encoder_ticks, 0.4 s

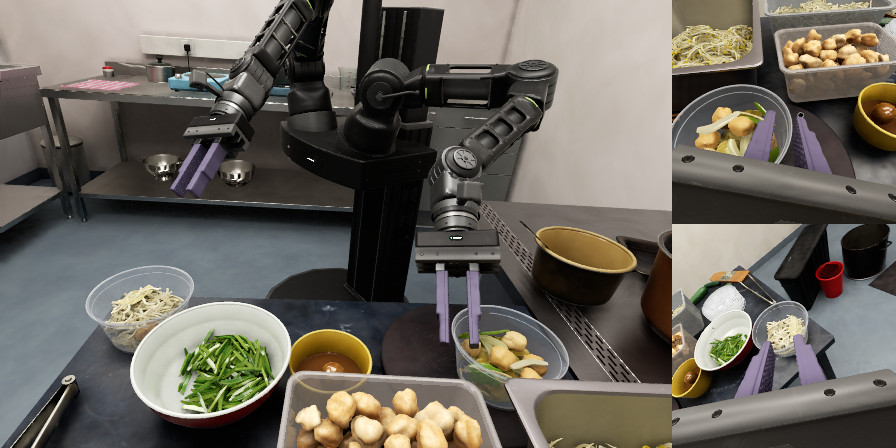R joints -74 65 -36 87 141 5 76, 562 333 172, 64 52 -56, 49 -84 -22, 26. L joints -48 -67 -94 118 30 -38 62, 338 728 77, 53 65 -55, 66 -72 -22, 23. Torso joints 540. Camera 694 951 419, -51 -74 -45, -84 54 6
1207,2783,1639,3039,3654,2105,2910,26,1503,1291,983,3393,2388,1613,2757,23,540

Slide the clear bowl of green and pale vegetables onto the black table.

1207,2784,1639,3039,3654,2105,2910,26,1500,1288,979,3391,2385,1613,2757,17,540
